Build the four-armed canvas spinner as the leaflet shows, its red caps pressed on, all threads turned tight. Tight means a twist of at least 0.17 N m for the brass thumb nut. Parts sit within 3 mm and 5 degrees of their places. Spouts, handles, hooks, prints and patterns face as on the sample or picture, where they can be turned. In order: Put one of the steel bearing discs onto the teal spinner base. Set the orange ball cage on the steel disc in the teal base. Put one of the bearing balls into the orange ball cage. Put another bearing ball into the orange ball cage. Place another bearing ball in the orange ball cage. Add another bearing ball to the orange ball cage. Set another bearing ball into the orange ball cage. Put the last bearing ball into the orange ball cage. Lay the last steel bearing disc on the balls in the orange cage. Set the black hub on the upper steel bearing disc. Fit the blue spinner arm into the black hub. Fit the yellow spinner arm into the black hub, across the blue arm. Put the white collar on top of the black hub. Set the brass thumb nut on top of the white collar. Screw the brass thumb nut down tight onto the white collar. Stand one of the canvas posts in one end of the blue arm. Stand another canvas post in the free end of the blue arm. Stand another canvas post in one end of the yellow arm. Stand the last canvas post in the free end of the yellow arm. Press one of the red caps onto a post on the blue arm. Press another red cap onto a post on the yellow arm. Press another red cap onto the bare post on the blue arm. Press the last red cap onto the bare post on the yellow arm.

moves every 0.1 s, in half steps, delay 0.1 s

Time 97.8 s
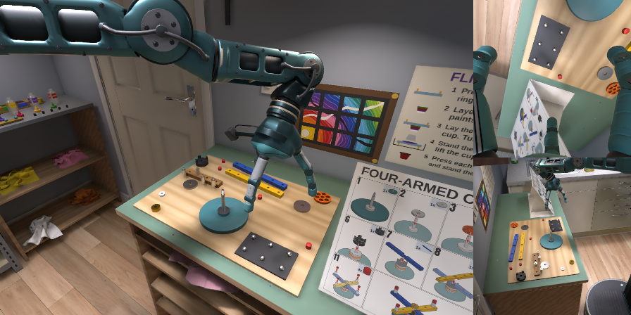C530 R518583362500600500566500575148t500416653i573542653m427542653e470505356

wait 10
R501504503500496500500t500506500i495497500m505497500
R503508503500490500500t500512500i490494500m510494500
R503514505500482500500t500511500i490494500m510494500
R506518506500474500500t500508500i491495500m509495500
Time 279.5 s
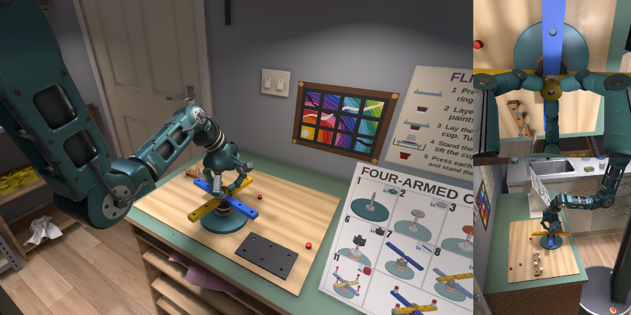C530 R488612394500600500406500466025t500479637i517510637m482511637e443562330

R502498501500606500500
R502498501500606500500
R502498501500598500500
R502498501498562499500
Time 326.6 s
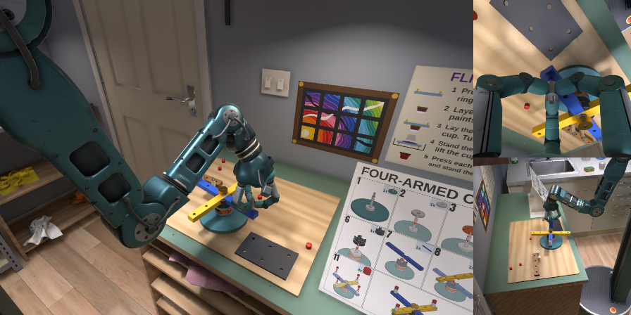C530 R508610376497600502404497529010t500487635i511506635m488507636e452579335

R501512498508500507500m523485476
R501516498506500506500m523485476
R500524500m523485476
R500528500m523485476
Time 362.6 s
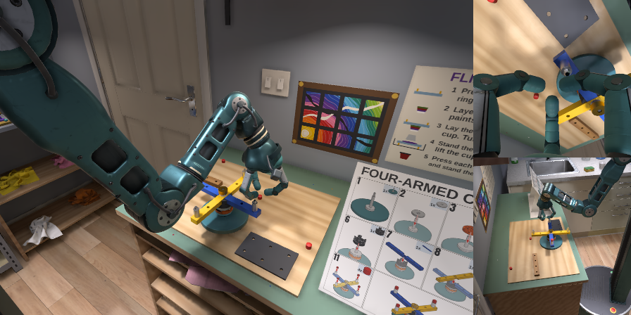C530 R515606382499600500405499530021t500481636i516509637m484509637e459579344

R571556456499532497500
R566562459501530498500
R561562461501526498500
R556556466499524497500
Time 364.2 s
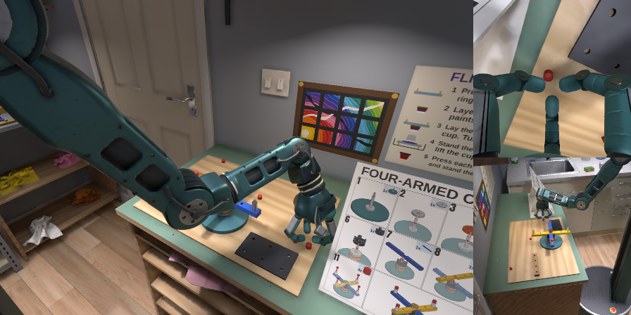C530 R544628364500600500421500562021t500481636i516509637m484509637e474574341

R503528499
R500520500
R498510499
hold
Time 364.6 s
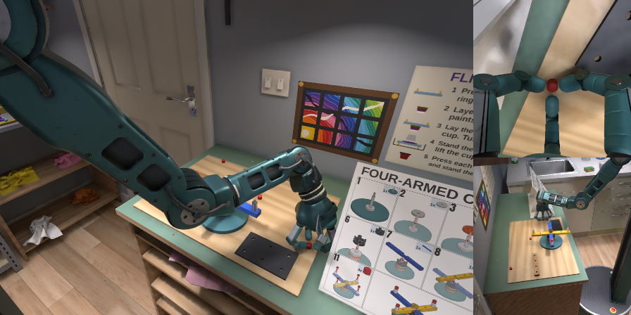C530 R545633364500600500421500562021t500481636i516509637m484509637e475574341

R500500500
hold
Rt500503501i498499500m503498500
Rt500505501i496497500m505497500
Rt500505500
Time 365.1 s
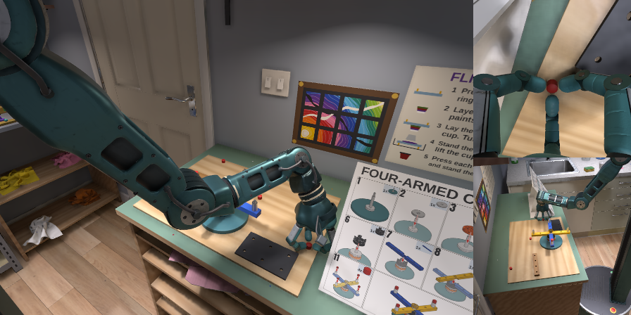C530 R545634364500600500421500562018t500483637i516509637m485509637e474574341

Rt500505500i496497500m505497500
Rt500504500i496497500m505497500
Rt500499500i499500500m501499499
Rt500502497i495497496m505497495
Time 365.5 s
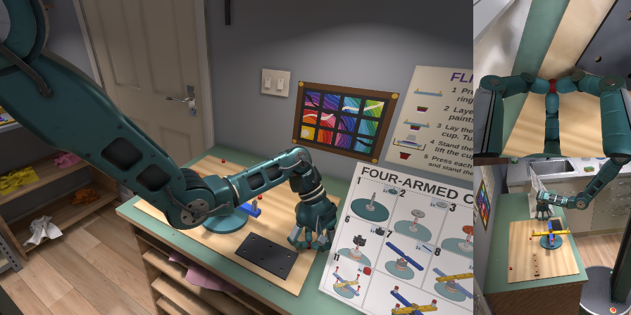C530 R545633364500600500421500562010t500488637i512507638m489506638e475574341

hold
Rt500505497i494496496m506497496
R500498500
R500496500t500506497i493496495m507496496
R499490502i492495494m508495495
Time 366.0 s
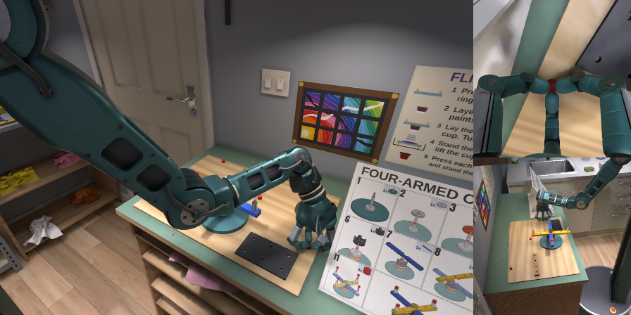C530 R545633364500600500421500562010t500487636i512507637m489506637e474574341

R497482503t500507496i491495494m508495494
R489478507t500507495i491494493m509495493
R481478513
R475478517t500508494i489493492m510494492
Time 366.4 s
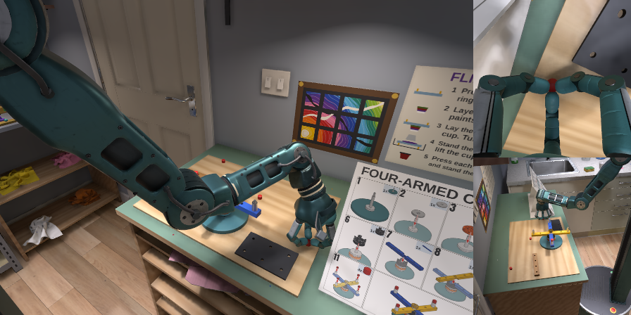C530 R544630365500600500421500562009t500487637i512507637m489506637e474574341

R473478516t500509494i489493491m511493491
R480482516499496502500
R483484520499490502500t500510493i487492490m512493490
R479478531500480500500
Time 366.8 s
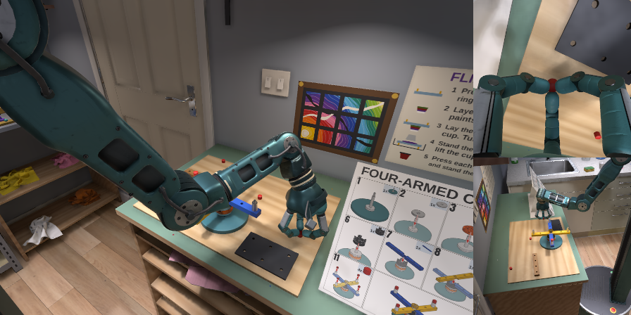C530 R539626368500600500421500561009t500487637i512507637m489506637e471575342

R471470543500472500500t500511492i486491489m514492489
R464468551500468500500
R461468554500466500500t500512491i485491487m515491488
R460468556501464503500
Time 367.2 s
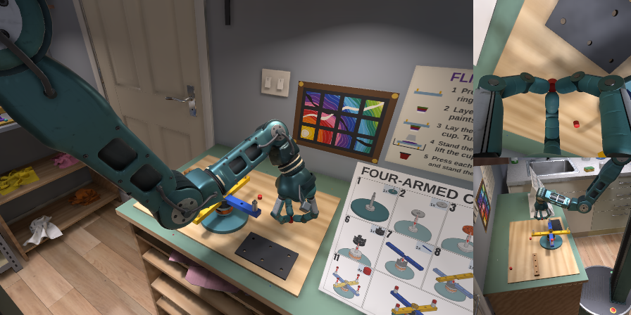C530 R533620377500600500411500545009t500487637i512507637m490506637e467576343

R462470557501464503500t500513490i484490486m516490486
R463470555500464500500i483489485
R463470555500464500500i483489485m517490485
R463470555502464501500
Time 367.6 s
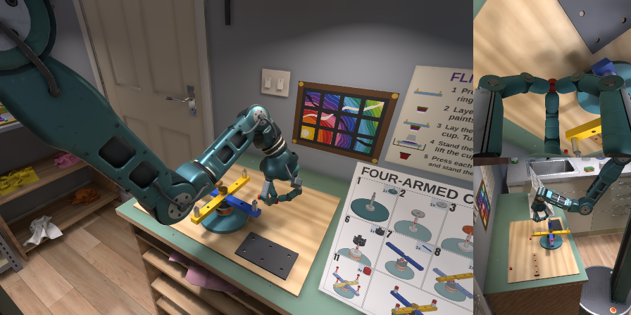C530 R524613388500600499402500519009t500487637i512507637m490506637e464576346

R460470556502464501500
R461470554500464500500
R463472555500464500500
R463472555502464501500
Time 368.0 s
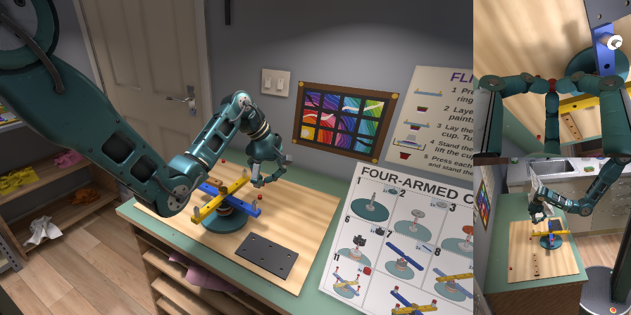C530 R515607400500600500400500492009t500487637i512507637m490506637e462575351

R463474555501466503500
R465484547499470502500
R470492540500472500500
R480500529502480501500
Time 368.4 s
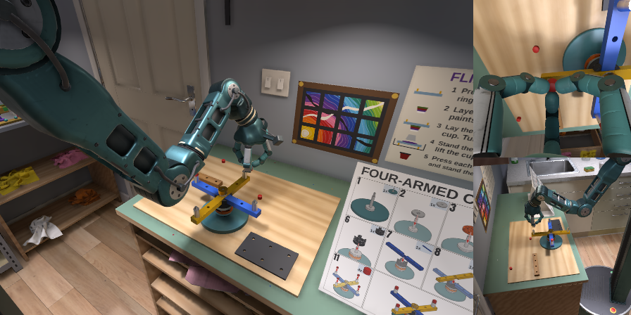C530 R507601412500600499405500467009t500487637i512507637m490506637e460574356

R488506517502490501500
R496506505500496500500
R500502500t500514489i483489484
Ri483489484
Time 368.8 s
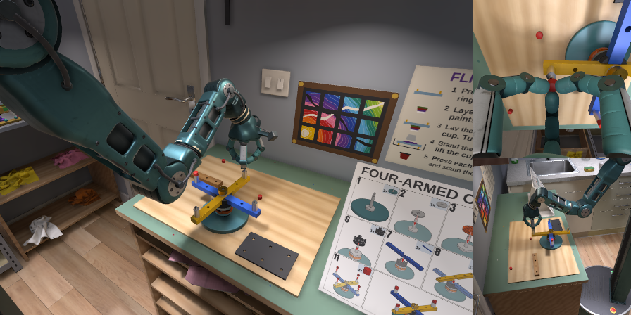C530 R504602416500600500409500458009t500487637i512507637m490506637e459573357

Ri483489484
Rt500516487i480487481m519488482
R502508501t500520483i476485474m524486475
R502514501t500520482i475484473m525485474
R500518500t500521482i475484473
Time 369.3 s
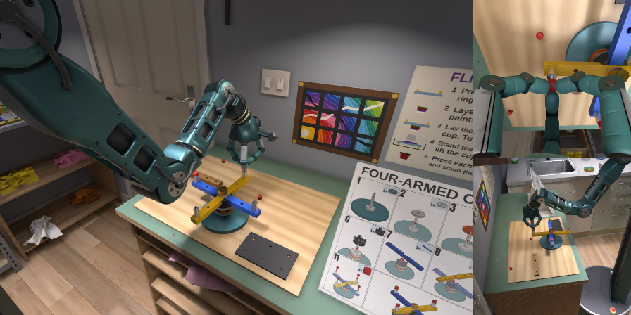C530 R504603416500600500409500458009t500487637i512507637m489506637e459573357

R499518502i475484473
R499516504497500503500i475484473
R496512505494500504500i475484472m525485473
R496512507494500506500i475484473
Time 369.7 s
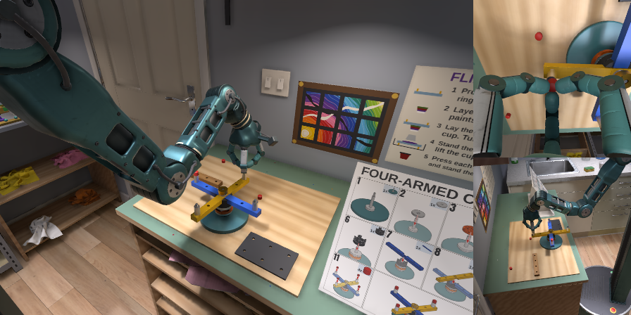C530 R504606416499600499409499458009t500487637i512507637m489506637e459574356

R496516507494500506500
R496522505494500504500
R494528504i475484473m525485474
R495534503497500503500m526485473
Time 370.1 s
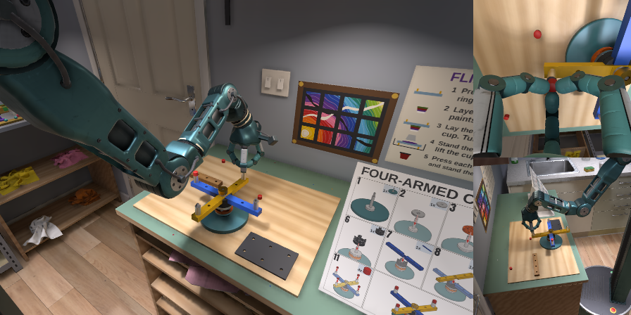C530 R504607418497600495409495458009t500487637i512507637m489506637e460572359

R499532502
R499534497
R497538497
R499540497
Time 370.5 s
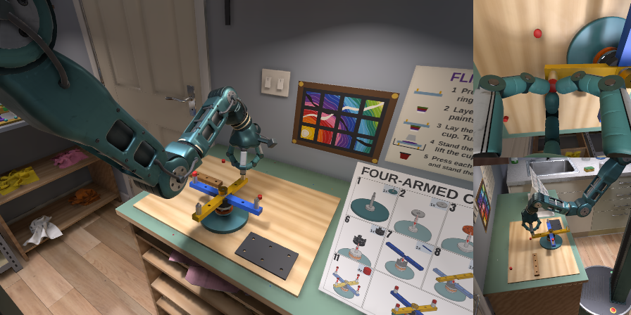C530 R503609418496600496409495458010t500488636i512507636m489506637e460572359

R498538499
R499528497
R497518497
R497508497
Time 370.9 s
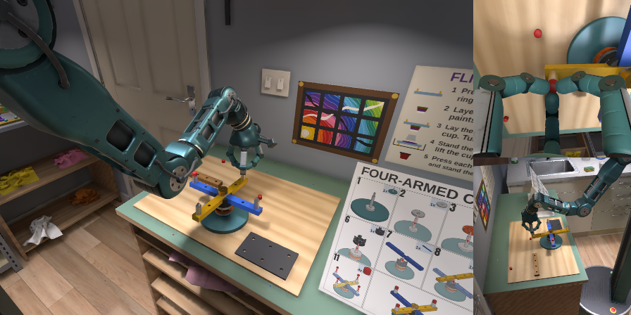C530 R503609418496600495409495458010t500488636i512507636m489506637e460572359

R497498497
R497496497501500498500
R497494497503500497500
R497494495506500496500
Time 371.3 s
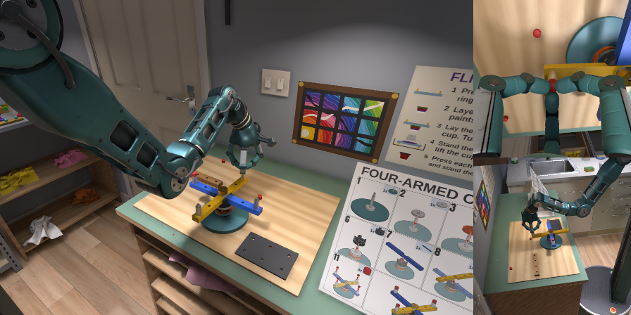C530 R503608418497600495409495458009t500488637i512507637m489506637e460572359

R499492497506500496500
R499494497506500496500
R498494499
R500496500503500499500
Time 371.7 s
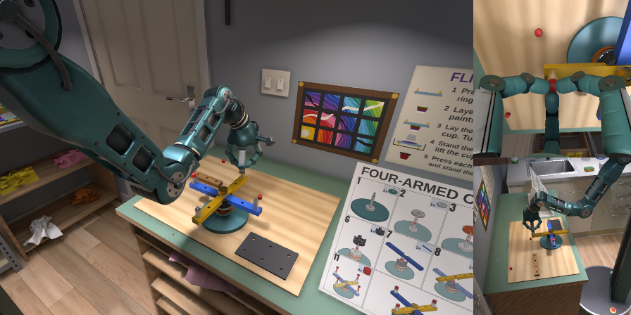C530 R503607417499600499409499458009t500488637i512507637m489506637e458574357

R500498500
hold
hold
Rt500516487i479488481m521488480
Rt500506496i492495494m508495494
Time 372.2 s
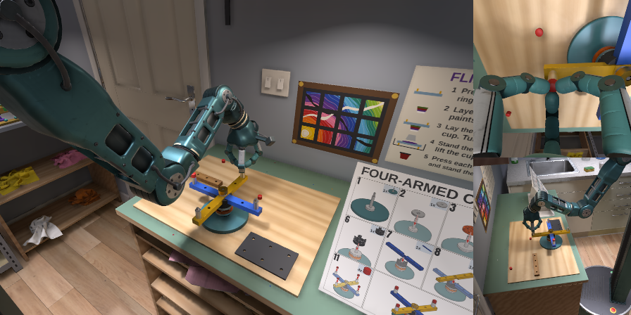C530 R503606417500600500409500458009t500488637i512507637m489506637e458574356

Rt500499500i500500501m500500501
Rt500498500i501501500m499501500
Rt500497500i502501500m498501500
Rt500496500i503502500m496502500
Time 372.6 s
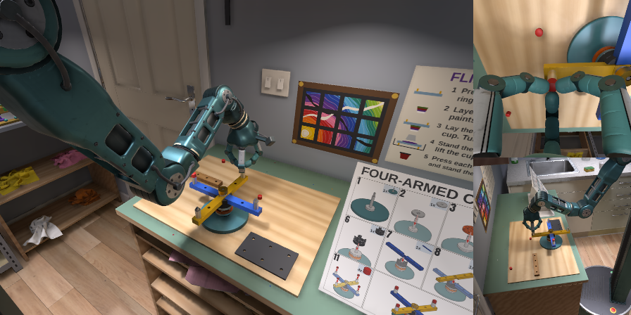C530 R503606417500600500409500458011t500486637i512507637m489506638e458574356

Rt500495499i505503499m494503499
Ri503502499
Rt500498500
hold
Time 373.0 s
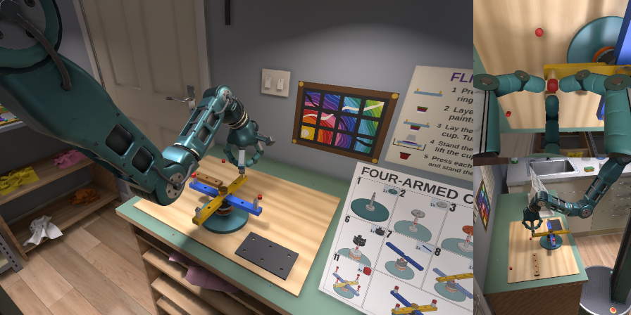C530 R503606417500600500409500458021t500481636i516510636m484509637e458574356

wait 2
R504490499
R509480497500504500500
R527484494500512500500
R545502492500518500500
